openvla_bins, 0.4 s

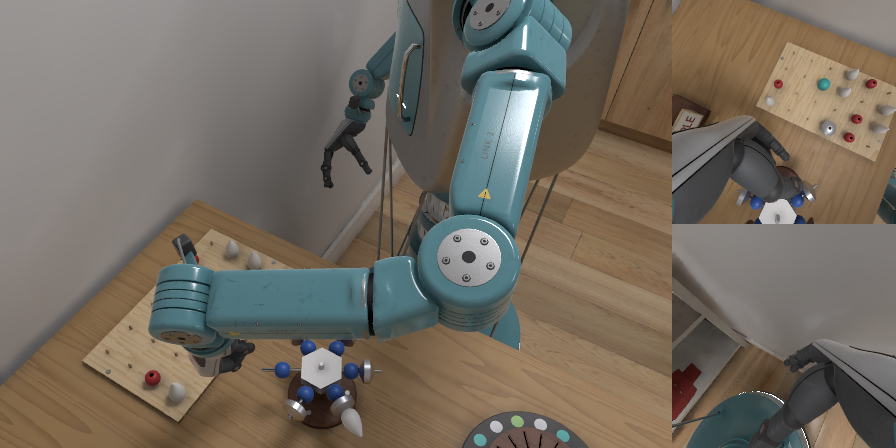R 27 -115 1502, 24 97 -5, -81 23 54, 96, tips 15 -12 123, 21 106 124, 4 106 125. L -109 152 833, 57 2 82, 56 -74 -37, 17, tips 15 -24 124, 15 -69 126, 7 -43 74. Base. Camera 1598, 0 -67 -74

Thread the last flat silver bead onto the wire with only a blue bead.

128 128 128 128 128 128 255 128 128 128 128 128 128 128 128 128 120 119 144 161 115 174 45 128 128 128 128 128 128 128 128 128 128 128 128
